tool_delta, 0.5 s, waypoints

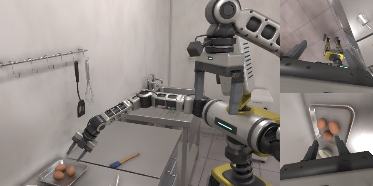R -329 604 1013, -61 79 -4, 79 60 -14, 49. L 180 180 542, 0 100 0, -41 0 91, 110. Camera 719, 0 28 96, 100 1 0

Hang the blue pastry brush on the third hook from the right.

R589592480452548520500 L500500499
